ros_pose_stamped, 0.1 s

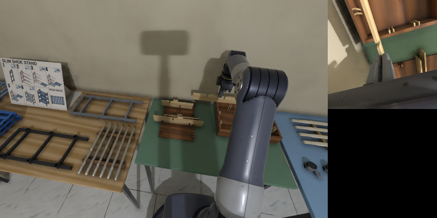R 672 -57 168, 5 1 -100, -100 0 -5, 4. Base. Camera 20 165 718, 67 10 -74, 15 -99 0
pose: {position: {x: 0.6720, y: -0.0573, z: 0.1681}, orientation: {x: -0.706, y: 0.708, z: -0.012, w: 0.020}}
gripper: {position: 0.0044}
base: {forward: 0.0000, left: 0.0000, turn_left: 0.000}

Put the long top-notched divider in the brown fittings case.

pose: {position: {x: 0.6638, y: -0.1070, z: 0.1684}, orientation: {x: -0.703, y: 0.711, z: -0.004, w: 0.009}}
gripper: {position: 0.0003}
base: {forward: 0.0001, left: 0.0000, turn_left: 0.001}
